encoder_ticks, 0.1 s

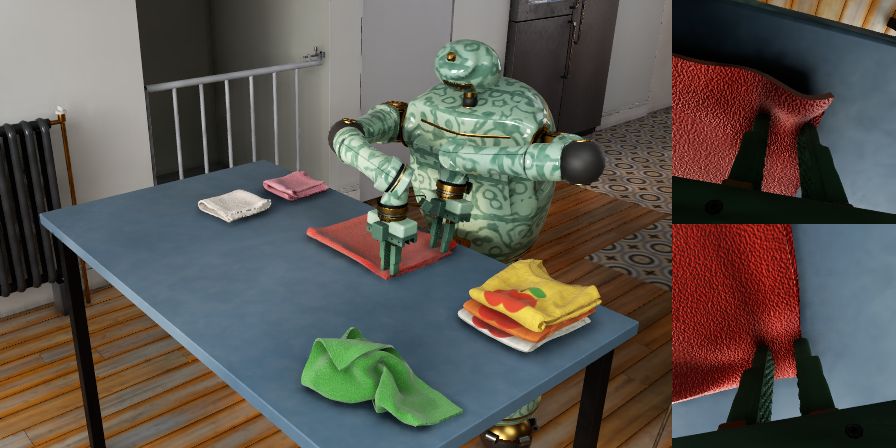R joints 118 -6 -96 58 -115 107 41, 611 60 819, 1 -1 -100, 21 98 -1, 18. L joints 129 32 -102 132 -118 92 -121, 446 89 819, 18 -5 -98, 22 97 -1, 23. Torso joints 121. Base. Camera 1841 858 1553, -73 -56 -40, -61 79 0
3390,1982,959,2702,734,3271,2510,18,3517,2412,888,3545,708,3097,670,23,121,0,0,2048

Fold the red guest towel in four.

3389,1986,956,2705,735,3272,2509,17,3514,2405,888,3543,705,3095,676,17,120,0,0,2048
